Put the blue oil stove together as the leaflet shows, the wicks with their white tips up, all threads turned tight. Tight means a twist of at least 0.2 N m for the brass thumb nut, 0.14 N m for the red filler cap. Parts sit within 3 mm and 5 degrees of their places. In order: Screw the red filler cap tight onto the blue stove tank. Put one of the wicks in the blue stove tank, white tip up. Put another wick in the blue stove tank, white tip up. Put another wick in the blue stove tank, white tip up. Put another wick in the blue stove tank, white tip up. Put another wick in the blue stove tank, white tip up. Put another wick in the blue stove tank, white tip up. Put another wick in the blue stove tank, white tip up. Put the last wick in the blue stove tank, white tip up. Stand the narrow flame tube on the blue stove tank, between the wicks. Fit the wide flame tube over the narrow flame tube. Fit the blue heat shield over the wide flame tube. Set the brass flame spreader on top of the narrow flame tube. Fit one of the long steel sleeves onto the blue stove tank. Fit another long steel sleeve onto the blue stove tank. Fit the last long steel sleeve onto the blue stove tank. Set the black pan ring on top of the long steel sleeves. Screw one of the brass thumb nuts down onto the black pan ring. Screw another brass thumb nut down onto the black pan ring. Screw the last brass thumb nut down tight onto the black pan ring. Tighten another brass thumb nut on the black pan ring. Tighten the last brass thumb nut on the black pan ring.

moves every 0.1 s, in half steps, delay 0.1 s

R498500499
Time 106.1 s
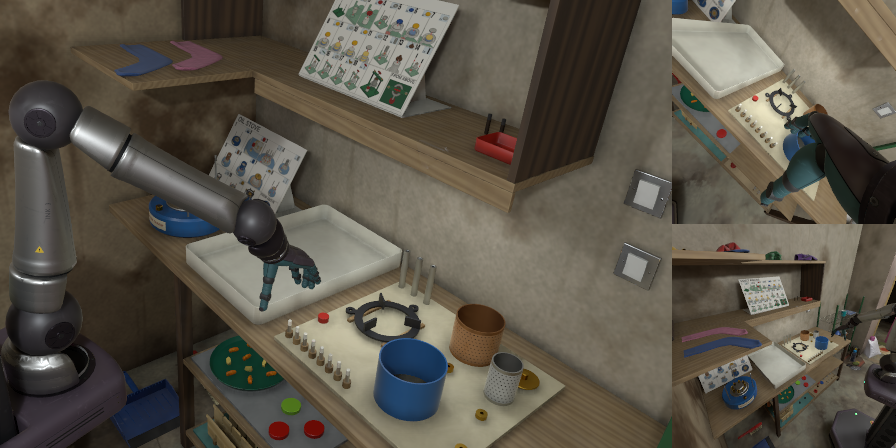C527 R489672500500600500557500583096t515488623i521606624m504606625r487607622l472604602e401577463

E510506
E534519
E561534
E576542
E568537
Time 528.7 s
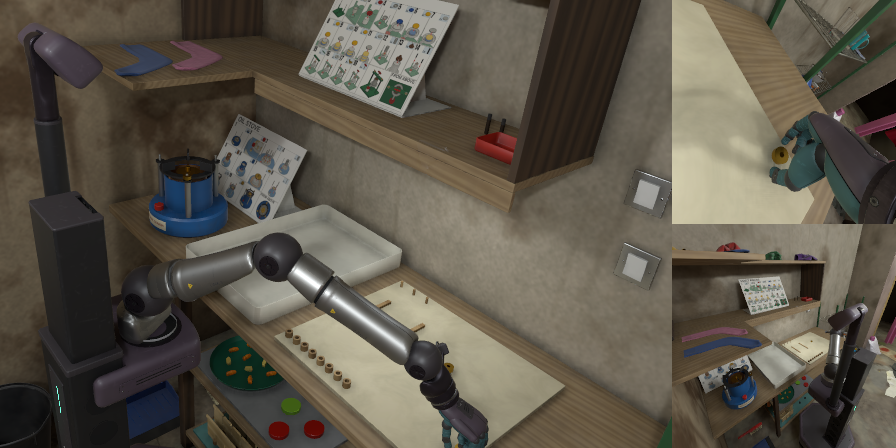C527 R588744475500600500595500469023t515520624i515573625m506544574r490540566l479539559e484658510

Rt500505500i500495500
Rt500504500i500495500
Rt500505500i500494500
Rt500505500i500494500
Rt500503499i500497499
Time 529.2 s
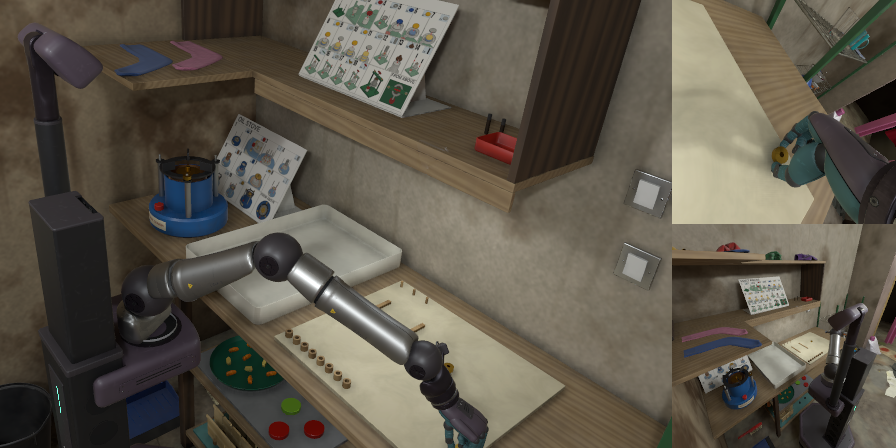C527 R588744475500600500595500469013t515527625i515566626m506544574r490540566l479539559e484658510

Rt501507498i501493498m500500498r500501498l500500499
Rt502512496i502489496m500500497r500500497l500500497
R497496500m500500497
R493484502t501512497i502488497m500500497r500500497l501500497
R486474509500498500500m500500497r500500497
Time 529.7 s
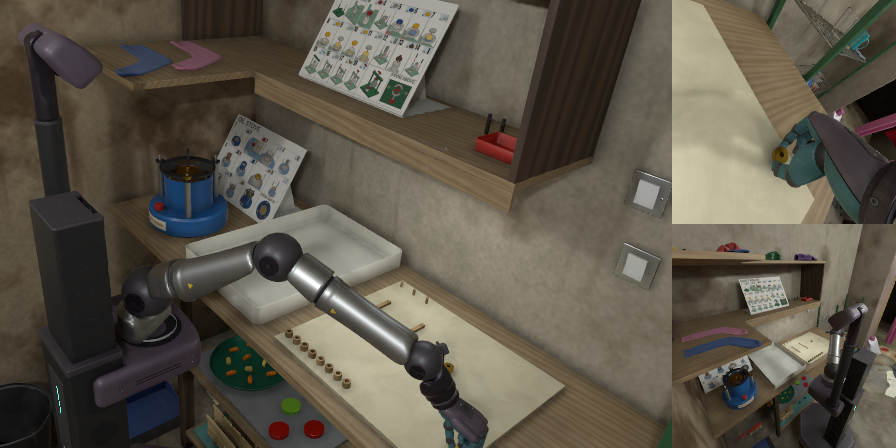C527 R588744475500600500595500469011t515528624i515564625m507544571r491540563l479539557e484658510

R471474534500496500500m500500497l501501498
R457482564500494500500m500500497r499500497l500500498
R444486593500490500500
R437488611500488500500t502512497m500500497r500501497l500500498
R431488619500486500500
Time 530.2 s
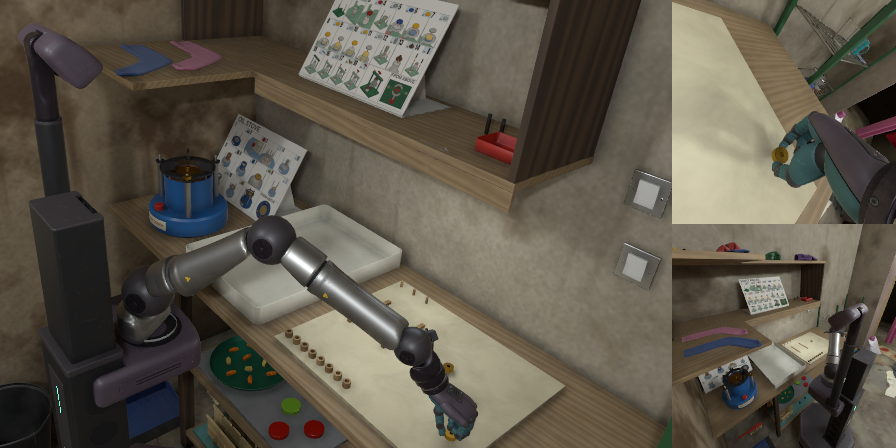C527 R582740483500600500596500472011t514528624i516564626m507544567r490540559l479539554e480649515

R429488623500486500500m500500497r500501498l500501498
R428488621500486500500
R426488620501486501500
R425486619501484501500m500501499r499502499l500501499
R424486617501484501500
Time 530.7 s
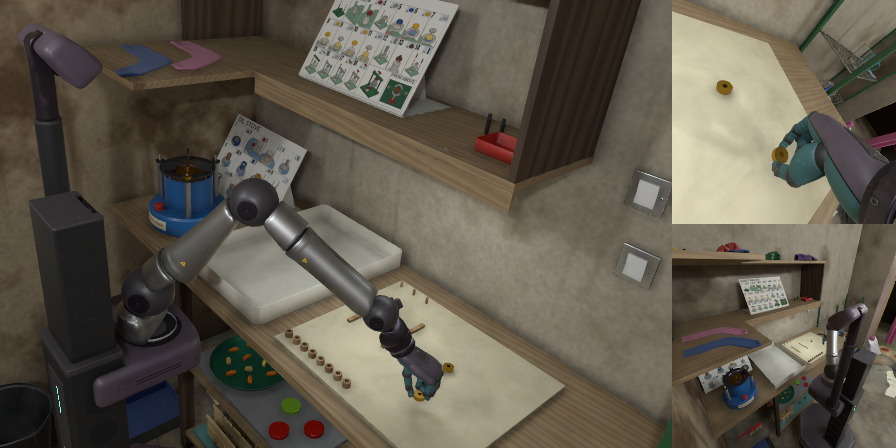C527 R567738509501600500598499482011t515528624i516564626m507544563r490541557l479541551e469635527

R422484616500482500500
R421486615499482501500
R419484613500482500500
R418484612501482501500
R416482611501482501500
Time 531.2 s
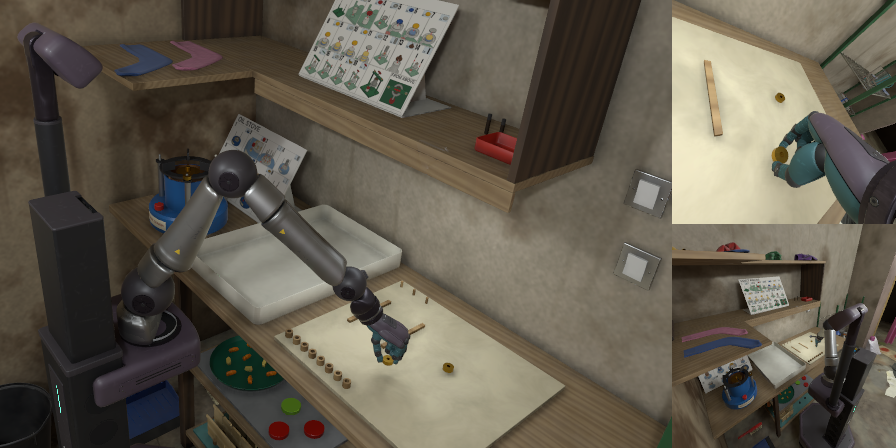C527 R551735534500600499600500494011t515528624i516564626m507545562r490543556l478541551e456626537

R415482609501480501500
R413482608500480500500
R412482606500480500500
R410482605500480500500
R409482604500480503500
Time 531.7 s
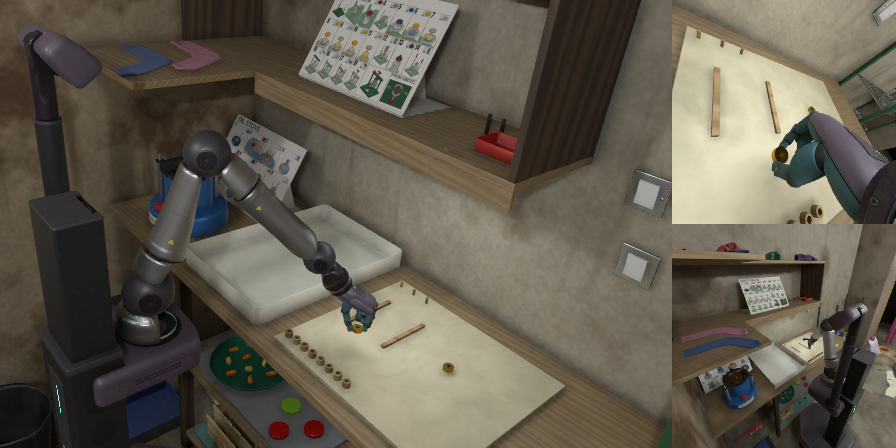C527 R533732558501600500600499509011t515528624i516564626m507545562r490543556l478541551e441620546

R407480602500480503500
R407480602500478500500
R405480602500478500500
R403480601500478500500
R400478598501478501500
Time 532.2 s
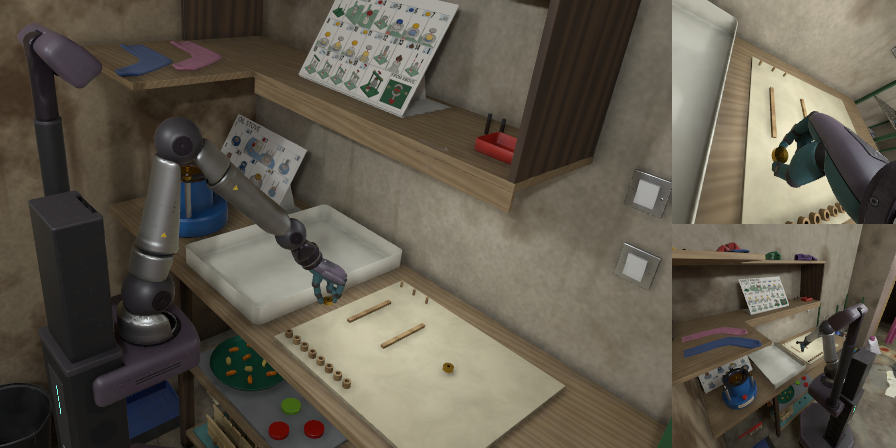C527 R513728580501600499597500524011t515528624i516564626m507545562r490543556l478541551e425616551

R400478596501478501500
R399476594501478501500
R399476594500478500500t503512497
R397476593500478500500
R396476591500478500500
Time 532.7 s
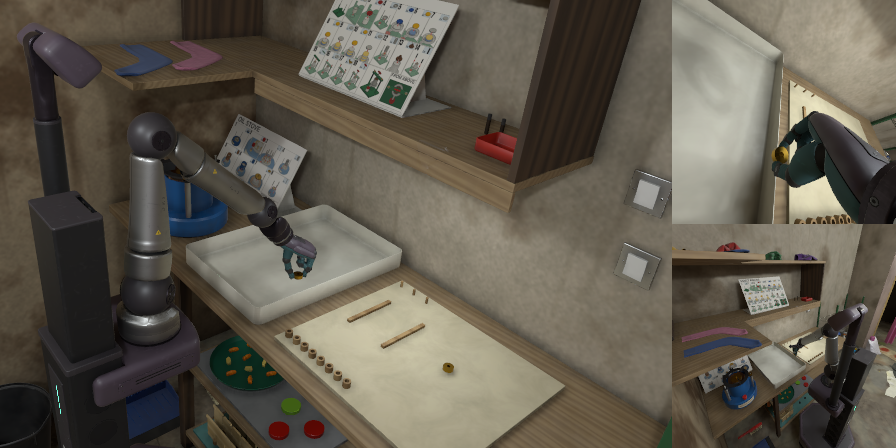C527 R492723601500600500592500539011t515528624i516564626m507545562r490543556l478541551e413615548

R394476590500478500500
R394474587501478501500
R393474586501478501500
R393474583501478501500
R391474582500480500500
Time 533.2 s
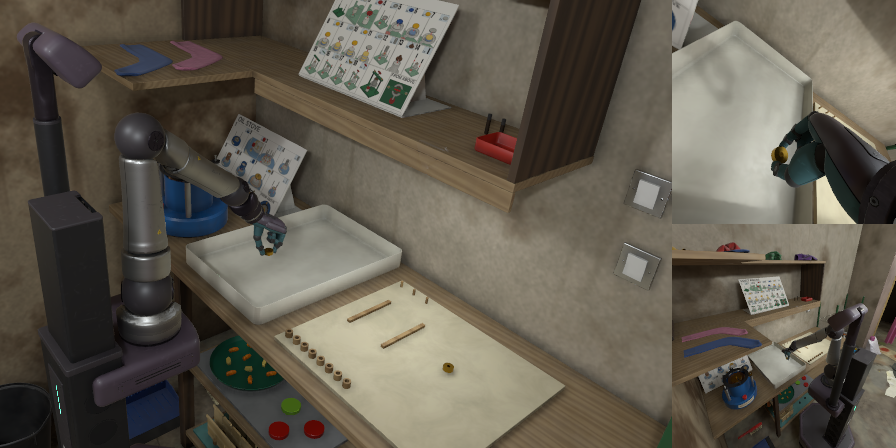C527 R470718621500600500585500553011t516528624i516564626m507545562r490543556l478541551e409614544

R390474580500480500500
R390472580500480500500
R390472578501480501500
R388472576500480503500
R387470575501480501500
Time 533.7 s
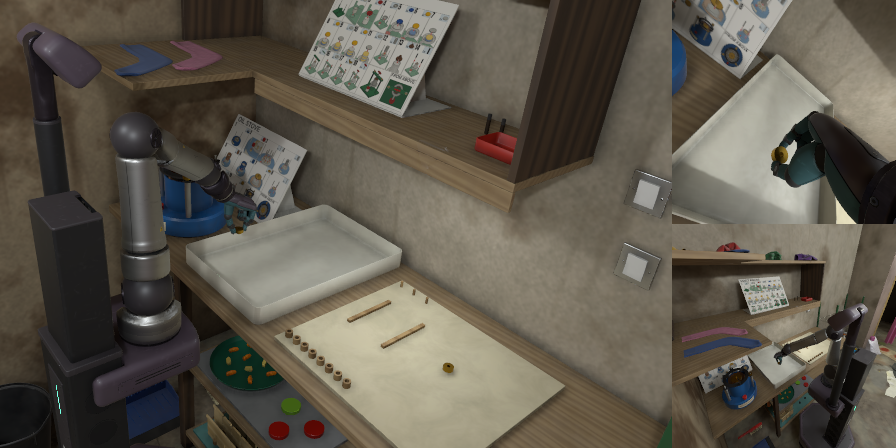C527 R446713639501600500576500565011t516528624i516564626m507545562r490543556l478541551e406614546

R387470575500480500500
R387470572500480500500
R387470572500482500500
R385468571501482501500
R384468569501482501500
